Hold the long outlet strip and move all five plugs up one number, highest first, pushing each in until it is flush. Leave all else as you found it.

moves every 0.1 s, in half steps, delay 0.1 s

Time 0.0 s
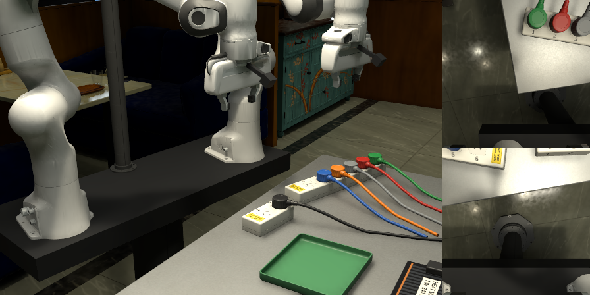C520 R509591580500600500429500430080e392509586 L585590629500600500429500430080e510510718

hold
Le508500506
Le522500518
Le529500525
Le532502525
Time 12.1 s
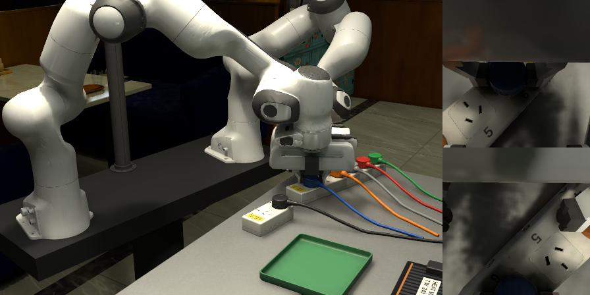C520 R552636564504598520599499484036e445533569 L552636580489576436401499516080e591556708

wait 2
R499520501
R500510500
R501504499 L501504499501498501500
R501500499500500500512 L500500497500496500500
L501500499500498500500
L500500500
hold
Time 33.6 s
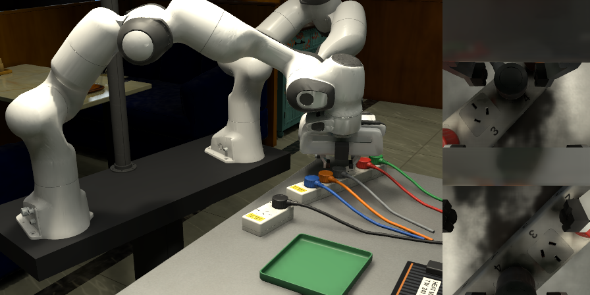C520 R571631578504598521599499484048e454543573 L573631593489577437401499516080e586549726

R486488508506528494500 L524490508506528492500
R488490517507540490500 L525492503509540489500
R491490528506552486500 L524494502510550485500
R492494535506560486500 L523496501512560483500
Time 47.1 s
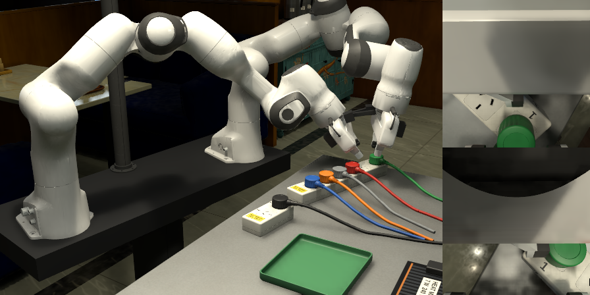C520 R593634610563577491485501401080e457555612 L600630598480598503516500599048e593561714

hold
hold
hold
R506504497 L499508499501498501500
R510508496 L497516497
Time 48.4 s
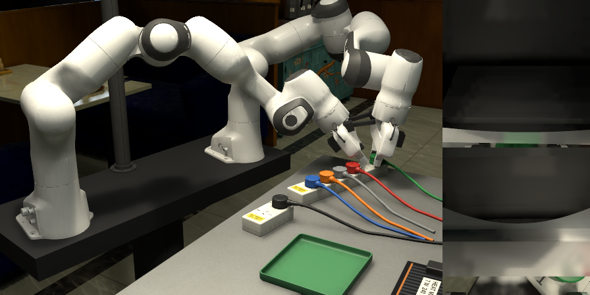C520 R595636609565576492486502401080e459557610 L600636598479598503515500599048e594564713

R499528496504500502500
R499528496507500502500 L500500500500500500460
L500500500500500500490
R499530496506500503500 L500500500500500500490
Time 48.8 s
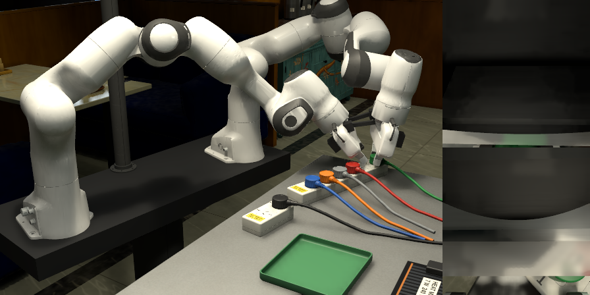C520 R595636609565575493485503401080e459557610 L600637598479598503515500599036e594564713

L500500500500500500490
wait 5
R497532497 L500494497
R497536497508500503500 L500488497
R496538496 L502482496
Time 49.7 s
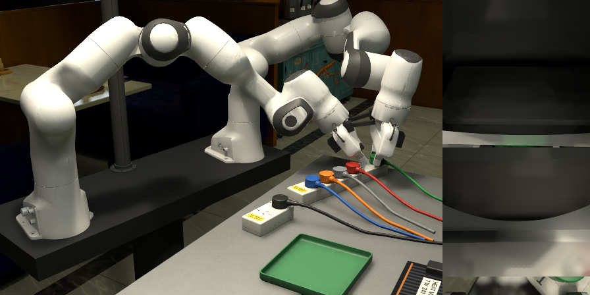C520 R595636609565575492485502401080e459557610 L600637598479598503515500599036e594564713

R497540497508500503500 L502478496
L500476497
R497542497 L500476497
L499476499
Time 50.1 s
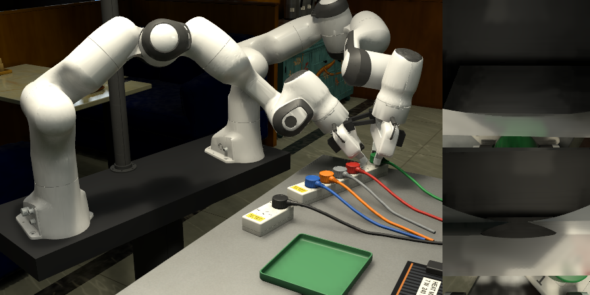C520 R595636608565575492485502401080e459558611 L600635597479598504515499599036e594563713

L499480501
L499482501
L500484500
L503490500
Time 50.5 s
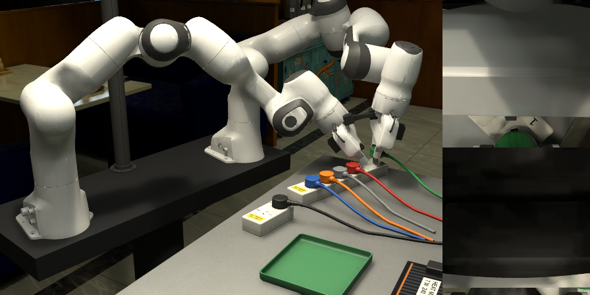C520 R595636608566575492485502401080e459558611 L599630597479598503515500599036e593561713

hold
hold
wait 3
L501502499
hold
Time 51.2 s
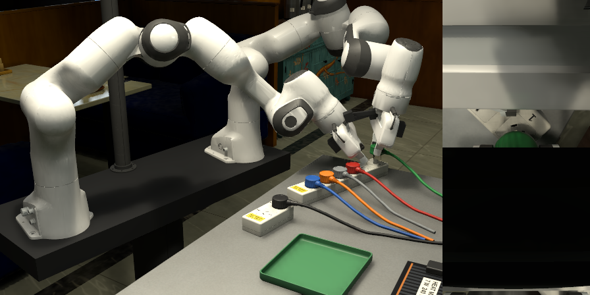C520 R595636608566575492485502401080e459558611 L600630597479598503515500599036e593561713

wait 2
R499520499504500504500
R500502500500500506500
R497494503
R493488507
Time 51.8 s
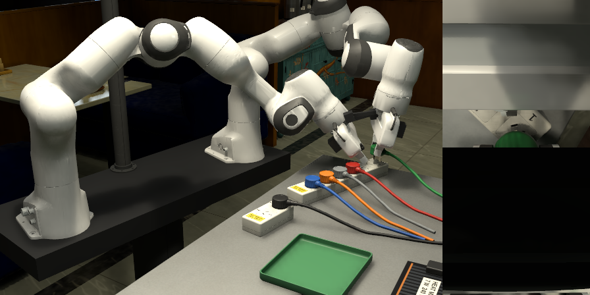C520 R595636608563577490485500401080e459557611 L600630597479598503515500599036e593561713

R484486512 L497498497
R474484514 L492498494
R452492488500500500500 L485498490
R434498460 L479500484
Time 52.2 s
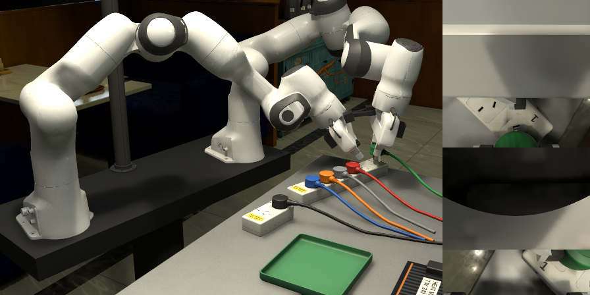C520 R590633610564576492485502401080e455550612 L598629597479598503515500599036e593561712

R424502446 L475500480
R426502449 L475500482
R453508456 L478500485
R485514467 L481502485
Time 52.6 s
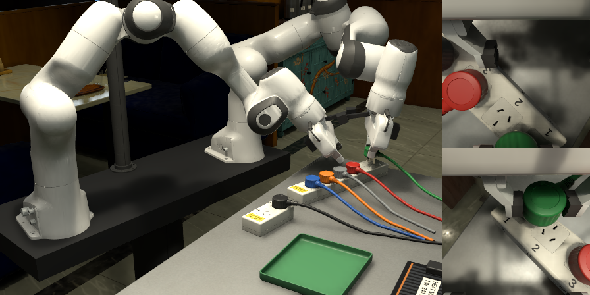C520 R575633600564576492485502401080e450540606 L593629593479598503515500599036e593561709

R502516476 L486504488
R506510480 L490502493
R506508492 L493502496
R502510496 L497504497
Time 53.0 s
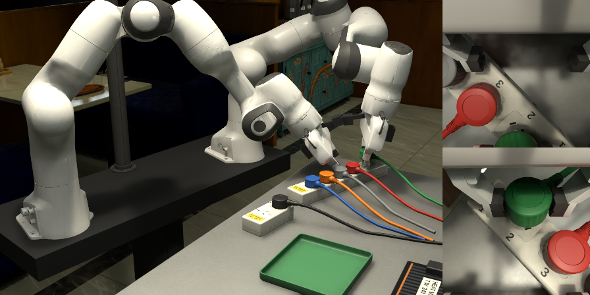C520 R575636595564576492485501401080e451541604 L590630591479598503515500599036e593561707

hold
hold
hold
hold
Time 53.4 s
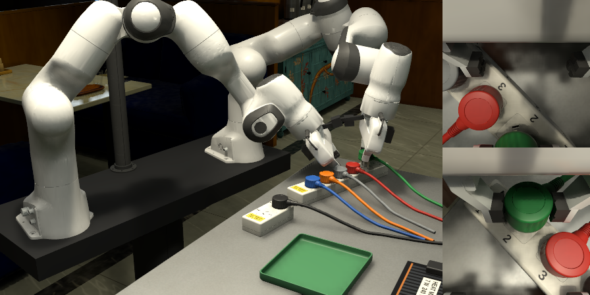C520 R575636595564576491485501401080e452541604 L590630590479598503515500599036e593561707

hold
hold
L499498501
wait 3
L503504500500502500500
L504508502
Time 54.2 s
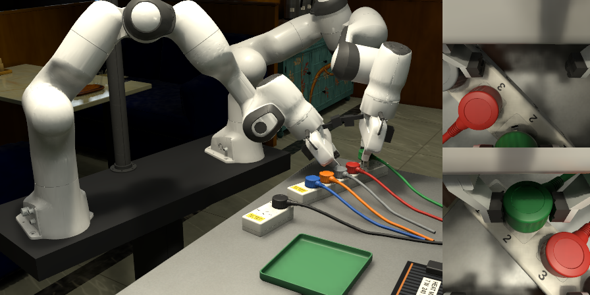C520 R575636595564576491485501401080e452541604 L590630590479598503515500599036e593561707

L503508500
L500504500
L497504500
L496504501
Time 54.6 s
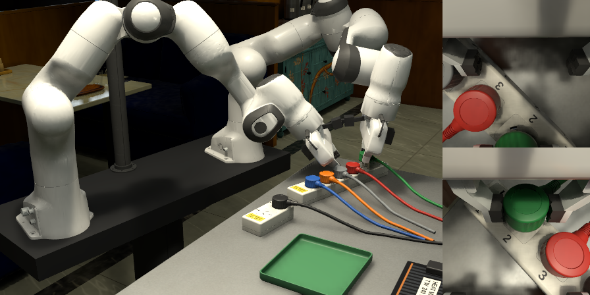C520 R575636595564576491485501401080e452541604 L590632591479598504516500599036e593561707

L499506501
L503508503e504510502
L503516500
L503522500
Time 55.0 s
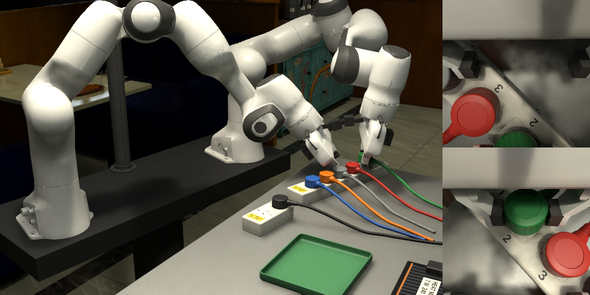C520 R575636595564576491485501401080e452541604 L590633591479598503516500599036e594563707

L501524499
L501526501
L501526501
L501526501
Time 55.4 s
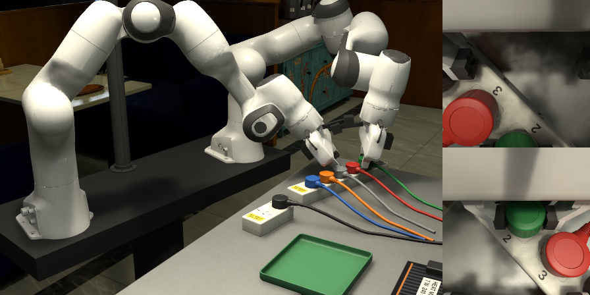C520 R575636595564576491485501401080e452541604 L590636591480598503515500599036e594564707

L501526501
L501524501
L500522503
L500524503
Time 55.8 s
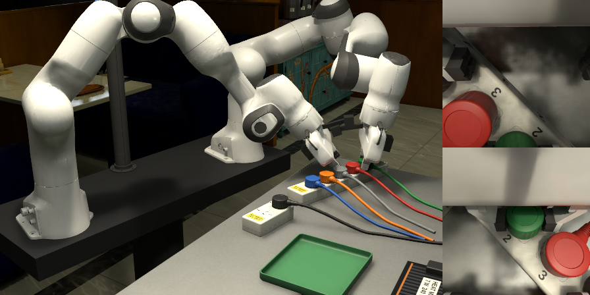C520 R575636595564576491485501401080e452541604 L590637591480598503515500599036e594564707

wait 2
L501516501
L501508501
R501502499 L501504501
R501500499501502501500 L500502500501500501512
R501498499
L500500500
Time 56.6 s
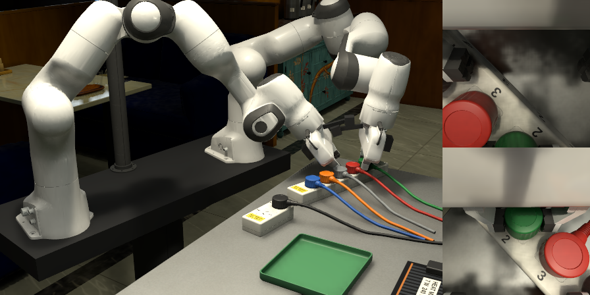C520 R575636595563577491484501401080e452541604 L590637591480598504515500599036e594564707

hold
R500498500 L501498499
R499488501 L501488501
R494476503 L500476503
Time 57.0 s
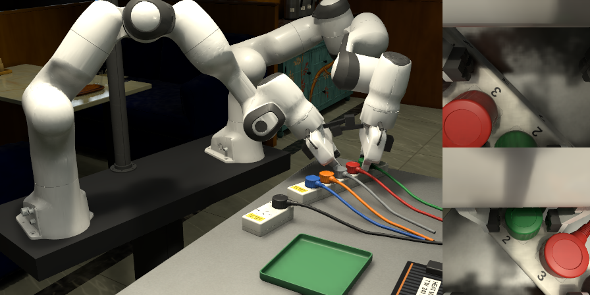C520 R575635595563577491484501401080e451541604 L590636591479598504515499599048e594563707

R486462508 L503462506
R480452511 L505452509500500500532
R473442518 L508442514
R466438522 L507438516
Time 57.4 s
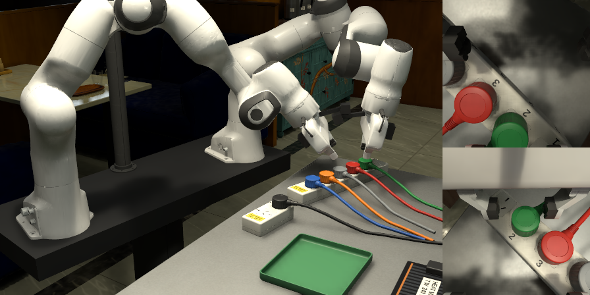C520 R571625597564577491485502401080e444534605 L591625593479598503515500599048e592559710

R461438523 L509438519
R463444522 L510444516e492486518
R470456518 L508458514
R480472514 L504472510
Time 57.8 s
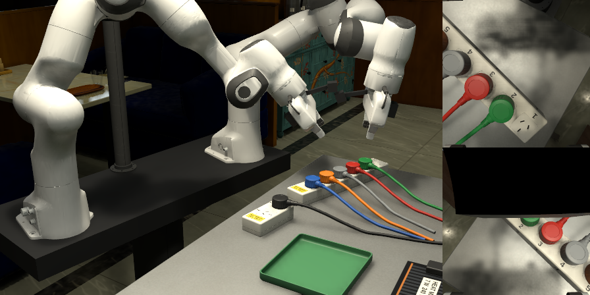C520 R563613602564577491485502401080e433526608 L593613596479598503515500599080e591555714

R491488505 L501486504
R499498501
hold
hold
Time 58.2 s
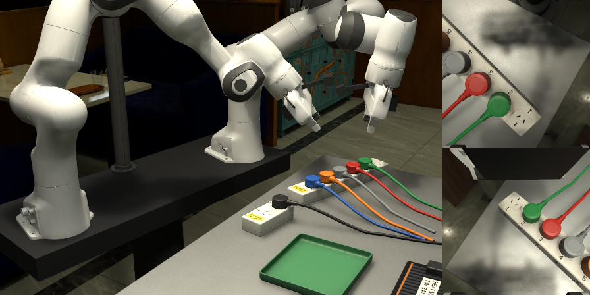C520 R562611603563577491484501401080e431525608 L593612597479598504515500599080e590555714

hold
hold
hold
hold
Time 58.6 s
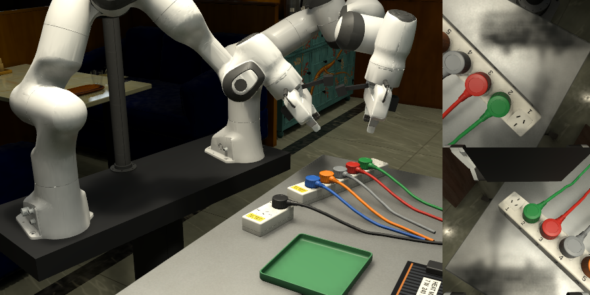C520 R562611603563577491484501401080e431525608 L593612597479598504515500599080e590555714

hold
hold
